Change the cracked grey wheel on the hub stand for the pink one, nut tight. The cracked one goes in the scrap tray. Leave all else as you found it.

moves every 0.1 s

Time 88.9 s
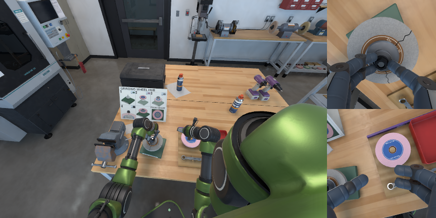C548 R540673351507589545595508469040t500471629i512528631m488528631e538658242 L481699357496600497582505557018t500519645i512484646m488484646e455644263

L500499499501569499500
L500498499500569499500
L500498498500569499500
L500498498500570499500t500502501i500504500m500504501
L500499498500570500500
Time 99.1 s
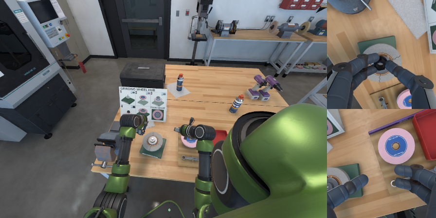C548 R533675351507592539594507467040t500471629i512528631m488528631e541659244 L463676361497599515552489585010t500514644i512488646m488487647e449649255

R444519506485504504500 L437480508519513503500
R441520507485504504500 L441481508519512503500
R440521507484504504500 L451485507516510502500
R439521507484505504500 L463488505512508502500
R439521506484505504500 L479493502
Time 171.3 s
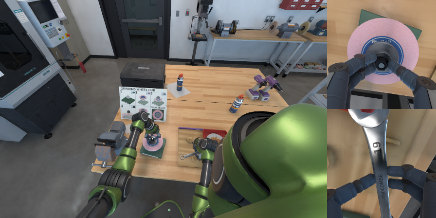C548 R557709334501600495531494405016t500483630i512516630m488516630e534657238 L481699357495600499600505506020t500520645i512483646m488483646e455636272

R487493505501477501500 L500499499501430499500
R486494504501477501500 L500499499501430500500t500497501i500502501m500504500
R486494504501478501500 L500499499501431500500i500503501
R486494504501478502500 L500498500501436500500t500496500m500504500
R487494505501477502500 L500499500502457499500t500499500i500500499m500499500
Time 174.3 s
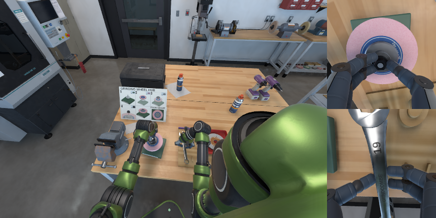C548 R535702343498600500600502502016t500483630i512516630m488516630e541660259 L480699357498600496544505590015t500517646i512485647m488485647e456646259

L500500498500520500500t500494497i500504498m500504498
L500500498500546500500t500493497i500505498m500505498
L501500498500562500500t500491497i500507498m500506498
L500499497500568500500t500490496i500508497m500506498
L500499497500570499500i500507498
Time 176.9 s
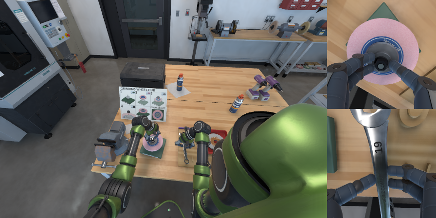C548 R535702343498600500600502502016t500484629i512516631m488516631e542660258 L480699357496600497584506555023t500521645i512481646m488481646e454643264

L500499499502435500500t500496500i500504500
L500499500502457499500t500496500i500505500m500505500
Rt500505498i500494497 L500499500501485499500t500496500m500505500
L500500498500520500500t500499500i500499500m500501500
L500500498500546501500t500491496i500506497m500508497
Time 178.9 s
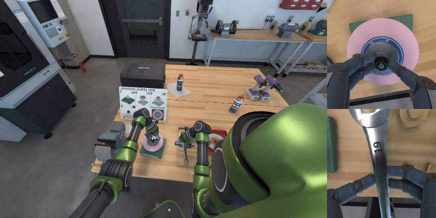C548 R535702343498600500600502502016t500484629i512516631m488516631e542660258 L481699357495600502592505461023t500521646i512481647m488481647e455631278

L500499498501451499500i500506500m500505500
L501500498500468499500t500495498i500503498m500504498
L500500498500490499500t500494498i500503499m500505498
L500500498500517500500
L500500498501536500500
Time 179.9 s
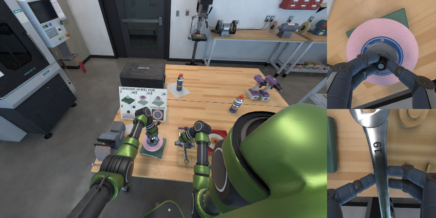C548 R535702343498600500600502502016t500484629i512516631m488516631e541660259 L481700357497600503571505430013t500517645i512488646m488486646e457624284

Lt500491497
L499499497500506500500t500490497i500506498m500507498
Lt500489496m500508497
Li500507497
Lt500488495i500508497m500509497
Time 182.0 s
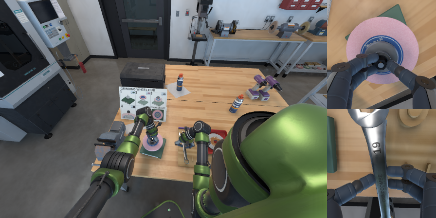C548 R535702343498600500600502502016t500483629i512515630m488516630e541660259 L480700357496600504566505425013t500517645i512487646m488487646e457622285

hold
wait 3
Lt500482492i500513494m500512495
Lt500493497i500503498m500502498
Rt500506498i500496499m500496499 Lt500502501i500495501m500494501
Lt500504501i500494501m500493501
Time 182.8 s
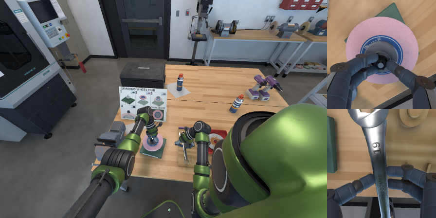C548 R535702343498600500600502502016t500483629i512515630m488516630e542660259 L481700356497600503559504420013t500516644i512486646m488487645e458620286

Lt500505501i500493501m500492501
L499498498t500504501i500494501m500496501
L499490498502497499500i500495501
L498479498505493498500t500500501
L496466497509488496500t500499500i500501500m500501500
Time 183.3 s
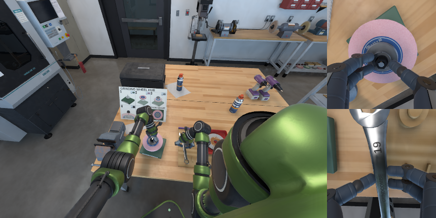C548 R535702342498600500600502502016t500483630i512516631m488516630e541660258 L481697356498600505562505421025t500522646i512478647m488480647e457624283

L491457495512485495500
L482456493513482495500
R499498498 L473460493513480495500
R493499495500498500500 L462467493511480495500
R485499491500495500500 L454473493510481495500
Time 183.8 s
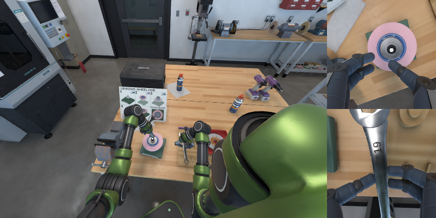C548 R535702343498600500600502502016t500483630i512516631m488516630e541660258 L474681356501598522578512439023t500521646i512480647m488480647e451640268

R473500484500491500500 L447478493510481495500
R463500478501488500500 L444480492510482495500
R454500472501486500500 L444481492510482495500
R449500468500484500500 L446481492511482496500
R447500468500483501500 L455484493509485496500
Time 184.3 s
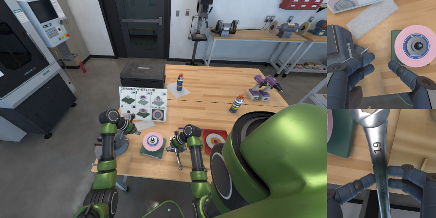C548 R519702333499600500598501520016t500483630i512516631m488516630e543660251 L449671353500593538594513468023t500521646i512480647m488480647e441648257

R448501471500484501500 L466488494507488497500
R452501481500487501500 L480493497504493499500
R458502493500490501500
R468502504 L498499500501499500500
R478502510500497501500
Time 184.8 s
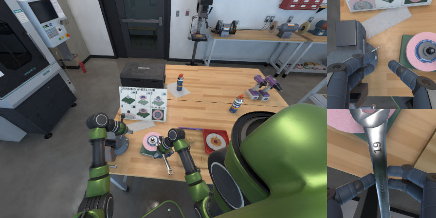C548 R499703327498600500593502538016t500483630i512516631m488516630e546660254 L440668353498590544597512479023t500521646i512480647m488480647e438649254

R488500508
R494499504 L500499498
hold
R500499499
hold
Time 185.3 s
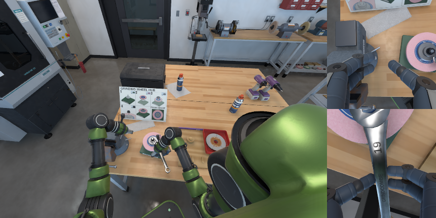C548 R496704329498600500592502539016t500483630i512516631m488516630e545660256 L440668353498590544597512479023t500521646i512480647m488480647e438650253

hold
hold
hold
R501499499
R501499499
hold
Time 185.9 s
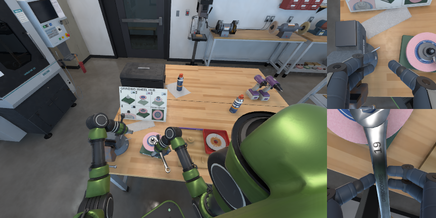C548 R496704329498600500592502539016t500483630i512516631m488516630e545660256 L440668353498590544597512479023t500521646i512480647m488480647e438649253

R500499499
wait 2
R497499501501499500500 L507502490500497499500t500507500i500494500m500493500
R494498503 L515505480499494497500t500509500i500492500m500492500
R493498505502499501500 L526510467498489495500
R493498506 L533512458498485494500m500496500
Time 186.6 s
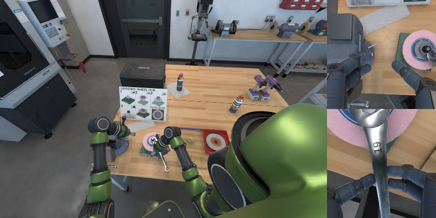C548 R495704331497600501592502539016t500483630i512516631m488516630e545660258 L445669347498590543599509486037t500528646i512474647m488474647e440652247

R494499506 L539514451498483493500
R494499506500500500500 L541515448498483492500
R494499506 L542516447498482492500
R494499506 L541516447498482492500
L542516447498482491500
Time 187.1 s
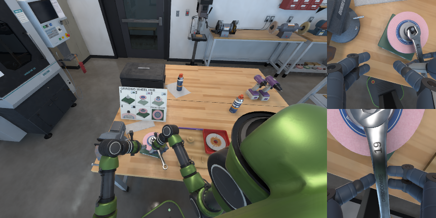C548 R492704334497600501592502539016t500483630i512516631m488516630e543661262 L462676326497592539599498512040t500529646i512472647m488472647e446660223

R498499501 L542516448498482491500
L544517450497481491500
L546518455497481491500
L548520467497480491500
L550522481498480490500
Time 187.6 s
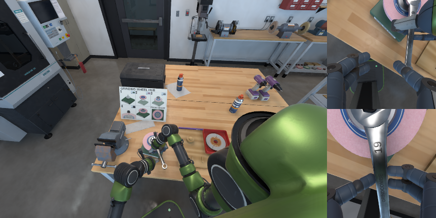C548 R491704335497600501592502539016t500483630i512516631m488516630e543661263 L481684306498594534591487540040t500529646i512472647m488472647e443660201

L550523498498481491500
L549522510498483491500
L541518514499488494500
L531513512
L518508506500498498500
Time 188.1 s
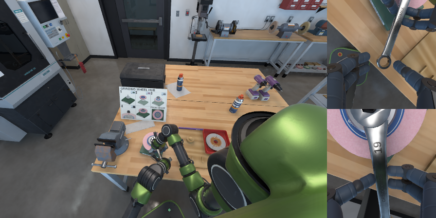C548 R491704335497600501592502539016t500483630i512516631m488516630e543661262 L500693309500595532578480560040t500529646i512472647m488472647e444661207

L508503502500499499500
hold
hold
Rt500506496i500495497m500497498
L500501499
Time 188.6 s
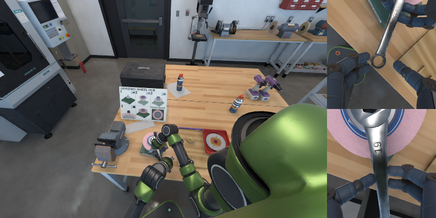C548 R491704335497600501592502539016t500483630i512516631m488516630e543661263 L502694310501595532577479560040t500529646i512472647m488472647e445661208

L500505499498500503500
L500511499497500506500
L500514500496501509500
L500514500496501509500
L500509500
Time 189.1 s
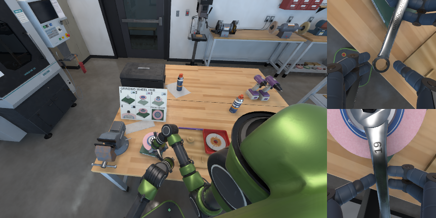C548 R491704335497600501592502539016t500484629i512516631m488516630e543661263 L502699310493596528579488561040t500529646i512472647m488472647e447661211

L500504499
hold
Lt500495500i500505500m500505500
Lt500494500i500506500m500506500
hold
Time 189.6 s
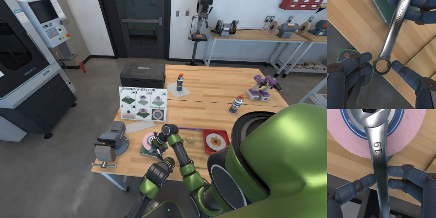C548 R491704335497600501592502539016t500484629i512516631m488516630e543661263 L502700310491596527579491561034t500526646i512475647m488475647e447661212

Lt500494500i500506500m500506500
Lt500494500i500506500m500506500
Lt500494500i500506500m500506500
Lt500500499i500506500m500501500
Lt500497499i500501499m500503499
Lt500489496i500507497m500509497
Lt500480493i500512495m500514495
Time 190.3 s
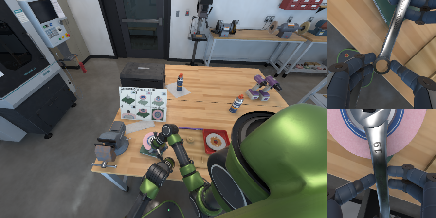C548 R491704335497600501592502539016t500484629i512516630m488516630e543661263 L502700310491596527579491561023t500522646i512482647m488481647e447661212

Lt500476490i500516494m500518493
Li500516494
Lt500481492i500515494m500516494
Lt500485495i500512496m500512496
hold
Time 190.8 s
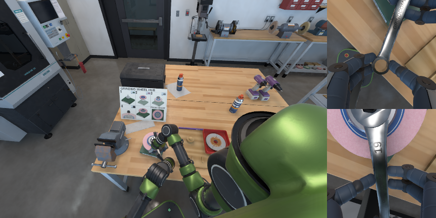C548 R491704335497600501592502539016t500483629i512516630m488516630e543661263 L502700310491596527579491561020t500519645i512482646m488481647e447661212

hold
R498499498500503500500 L494500496500503500500t500485494
R494499496500507500500 L487501493500508500500
R490499495500512500500 L477501490500513500500
R487499494500516500500 L471501489500516500500t500484493i500513495m500513495
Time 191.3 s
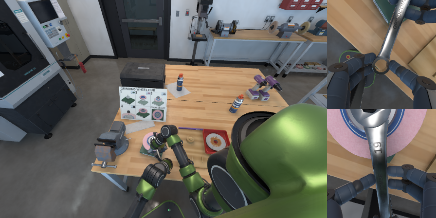C548 R490704334497600501594502535016t500483629i512516630m488516630e543661261 L500700309492596527582491556021t500520645i512482646m488481647e445661209

R486499494500518500500 L467501490500518500500t500485495i500512496m500512496
R485499495501519500500 L465500491500519500500t500484494i500513495m500513495
R485499496501519501500 L465500493500520500500
R485499497501519501500 L465500495501520500500t500481493i500514495m500514495
R485499497500519501500 L466500498500519501500t500479491i500516494m500516494
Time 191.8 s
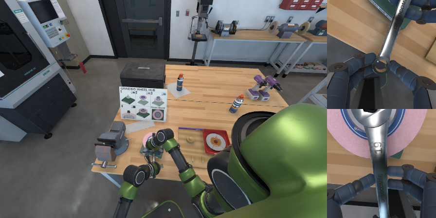C548 R483704333498600502600502506016t500483629i512516630m488515630e546660259 L484700305501596528595490529020t500520645i512483646m488482646e444660202

R485499498500519500500 L465500500500519501500t500481493i500514495m500514495
R485499499500519500500 L465499502500519501500t500479491i500516494m500515494
R485499500500519500500 L465499504500519500500t500478491m500516494
R485499501500518501500 L467499505500518500500
R486499501501517501500 L469499506500517500500
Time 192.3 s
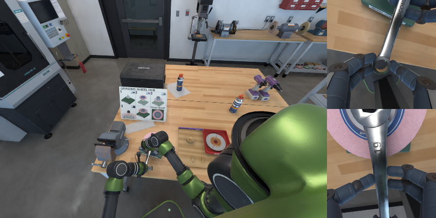C548 R476704333499600502598502478016t500483629i512516630m488515630e546660260 L470700306510596527599490501020t500520645i512483646m488482646e446661206

R488499501501515501500 L472500507500516501500
R489499501500513500500 L475500508500514501500
R491499501500511500500 L478500508500512501500
R492499501500510500500 L481499507500510501500
R494499501500508500500 L484499506500508501500
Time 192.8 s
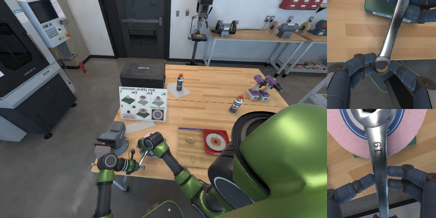C548 R471704334499600503591502459016t500483629i512516630m488515630e545661261 L460700309515596525597489480020t500520645i512483646m488483646e445661214

R495499500500507500500 L487499505500506501500
L492499503500504501500
R499499499
hold
L498500500
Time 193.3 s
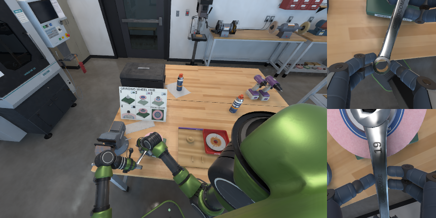C548 R470704335499600502589502454016t500483629i512516630m488515630e544661262 L457700311517596524596490474020t500520645i512483646m488483646e445660217

hold
R500499498501501500500 L497500501
R497499500501504500500 L492500504500504501500
R495499501500507500500 L486499507500507501500
R493499502500508500500 L484499509500509501500
R494499502500508500500 L485499508500508501500
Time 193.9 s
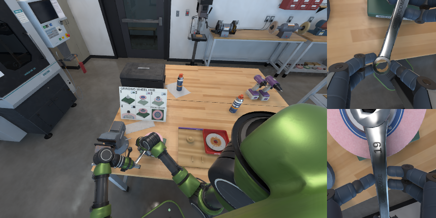C548 R469704336499600503585502448016t500483629i512516630m488515630e543661263 L454700312518596523594490468020t500520645i512483646m488483646e444660221

R496499501 L489499506
hold
Ri500496498m500498500
L498499501500500501500
hold
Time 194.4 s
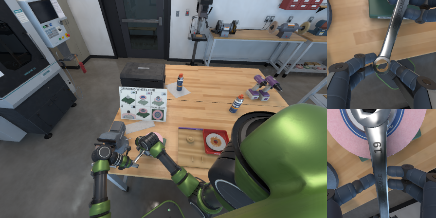C548 R468704336500600503583502444016t500483629i512516630m488516630e542661264 L452700314519596522593490464020t500520645i512483646m488483646e443660224

R500499498 L499500500500499501500
R502499497500498500500 L504500497500496501500
R503499496500496500500 L508500494500493501500
L508499494500494501500
hold
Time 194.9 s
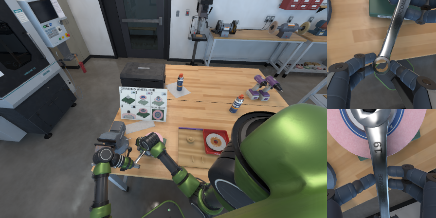C548 R469704335500600503585502447016t500483629i512516630m488516631e543661263 L454700312517596523595490469020t500520645i512483646m488483646e444660221

R500498497 L502499497
R500498496 L500499496t500481493i500514495m500513496
R499498494 L499499494
R498498492 L499499492m500513495
R498498490 L498499490t500485494i500512495m500511496
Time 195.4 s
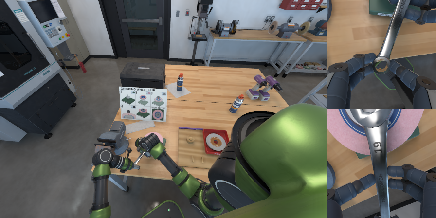C548 R468704333500600503585502447016t500483629i512516630m488516631e544661262 L454700310517596523595491470020t500519645i512482646m488482647e444660219

R498498489 L498499489
R498499488 L498499489
R498499489 L498500489
R498499491 L498500491
R498499494 L499499494
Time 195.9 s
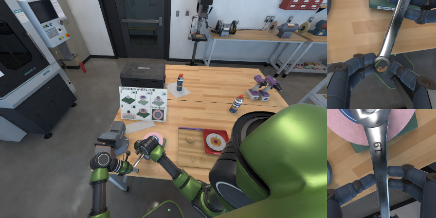C548 R467704329500600503585502447016t500483629i512516630m488516631e546661261 L453700306517596523595491470020t500519645i512482646m488482647e445660215

R499499496
L500499498
Ri500495499m500496499
hold
hold
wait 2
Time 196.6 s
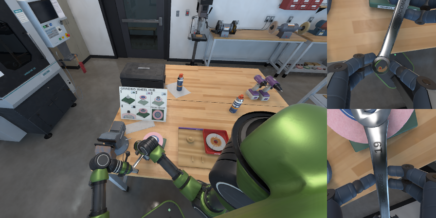C548 R467704329500600503585502447016t500483629i512516631m488516631e546661261 L453700306517596523595491470020t500519645i512482646m488482647e445661215

L501500499
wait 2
Lt500493498i500507498m500506498
Lt500501500i500501500m500501500
Lt500502500i500499500m500499500
Lt500502500i500497500m500497500
Lt500503500i500496500m500496500
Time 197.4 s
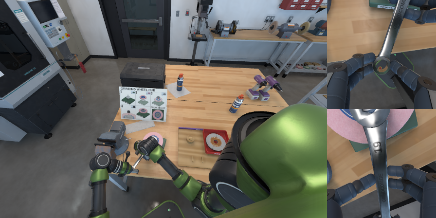C548 R467704329500600503585502447016t500483629i512516631m488516631e546661261 L453700306517596523595491470025t500522645i512481646m488480647e445661215

Lt500507500i500492500m500491500
hold
hold
Ri500495497m500496497 Li500497500m500498499
hold
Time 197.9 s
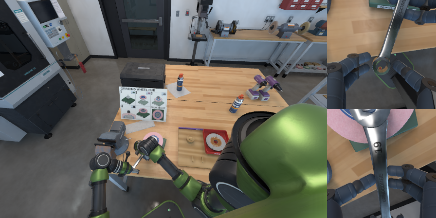C548 R467704329500600503585502447016t500484629i512516631m488516631e546661261 L453700306517596523595491470040t500529645i512473646m488472647e445661215

L500494498
L498485496
L495473499502498501500
L492463508505496501500
L490460523506495502500
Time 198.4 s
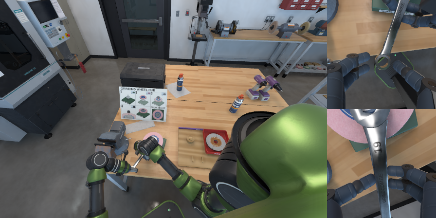C548 R467704329500600503585502447016t500484629i512516631m488516630e546661261 L451692306516595526595492471040t500529645i512472646m488472646e445660215

L489465539506497504500
R503499497500497500500 L489470551505498505500
R508500493500491500500 L489474557505499506500
R515500490499485500500 L489474558505499506500
R521499488499480500500 L489474557506498506500
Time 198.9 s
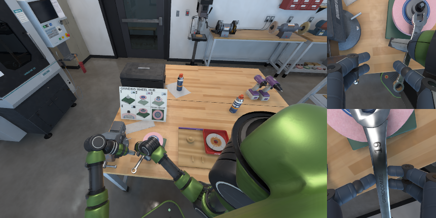C548 R468704327500600503588502452016t500484629i512516631m488516630e548660259 L446680325509594533597500474040t500529645i512472646m488472646e441657234

R525498489500478501500 L489474555507498506500
R526498491500476501500 L489475553508497506500
R526499495500476501500 L490478546507497505500
R526499498500476500500 L492483536506498504500
R527499500500477500500 L495489523
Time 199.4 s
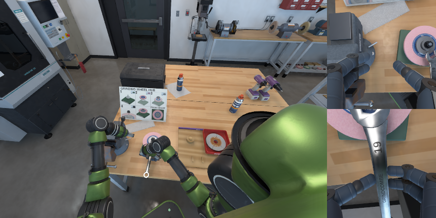C548 R480704324498600502599502488016t500484629i512516631m488516630e551660253 L441669350500591542597510478040t500529645i512472646m488472646e438651252

R527499501500477499500t500505498 L498494511
R527499502500476500500
R526499505500476500500
R525499507500476500500
R523499511500476499500
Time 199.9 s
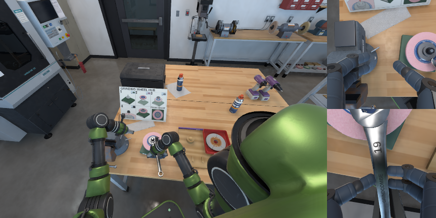C548 R492704326497600501597503523016t500483629i512516631m488516630e548660252 L440668353499590544597512479040t500529645i512472646m488472646e438649254

R519499513500478499500
R516499513500481500500
R511499509500487500500
R506499504500493500500
L500499498
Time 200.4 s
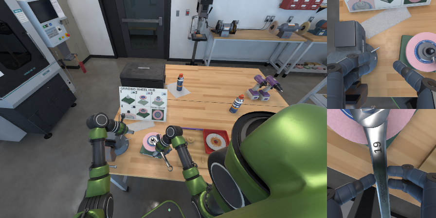C548 R498704331497600500588503547016t500483629i512516631m488516630e545660258 L440668353499590544597512479040t500529645i512472646m488472646e438649253

R500498499500499499500
hold
hold
hold
hold
